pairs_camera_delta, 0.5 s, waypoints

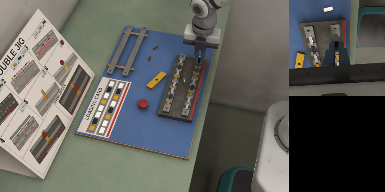R 185 -128 1276, 3 63 78, 97 18 -18, 7. Camera 991, -3 -63 -77

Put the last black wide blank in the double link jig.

position x=-7 y=+30 z=+6 rotation rx=-0.5 ry=+0.6 rz=+0.8 grip=-7
